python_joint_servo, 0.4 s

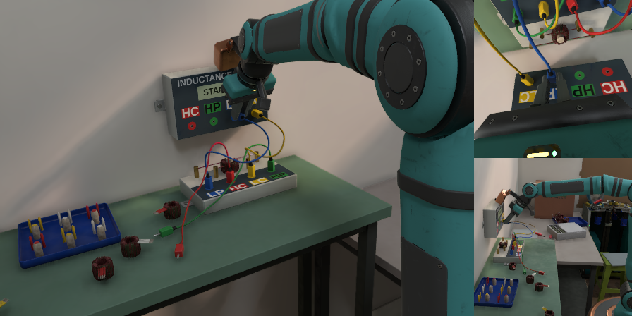R joints 24 2 98 9 44 -20, 756 -278 188, 59 -15 -79, 16 99 -6, 13. Camera -63 362 488, 74 -56 -37, -62 -78 -6
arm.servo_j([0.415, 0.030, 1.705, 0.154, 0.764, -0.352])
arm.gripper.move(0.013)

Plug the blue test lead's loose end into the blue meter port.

arm.servo_j([0.411, 0.031, 1.699, 0.154, 0.764, -0.351])
arm.gripper.move(0.000)
